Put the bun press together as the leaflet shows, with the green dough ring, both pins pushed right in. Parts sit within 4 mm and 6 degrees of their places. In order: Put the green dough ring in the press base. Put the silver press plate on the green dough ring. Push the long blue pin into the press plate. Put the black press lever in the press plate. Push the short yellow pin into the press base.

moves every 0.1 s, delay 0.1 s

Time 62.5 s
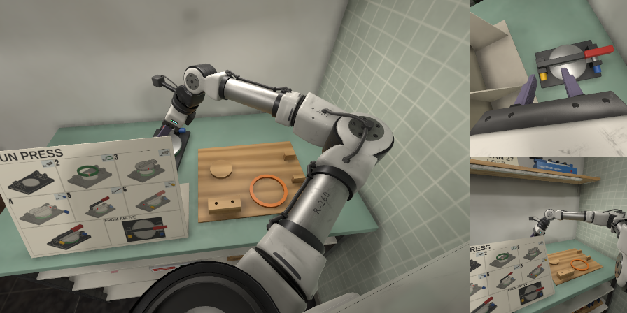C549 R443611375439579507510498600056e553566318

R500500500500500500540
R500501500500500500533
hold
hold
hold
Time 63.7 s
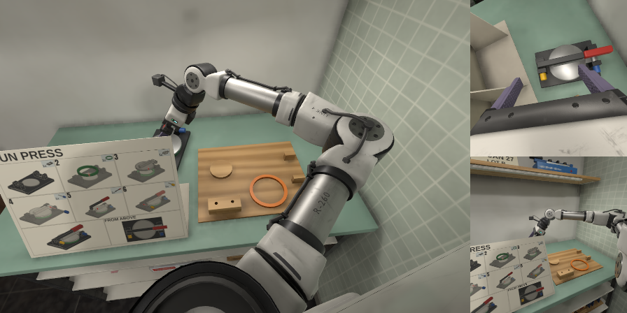C549 R443611375439579507510498600110e553566318

done
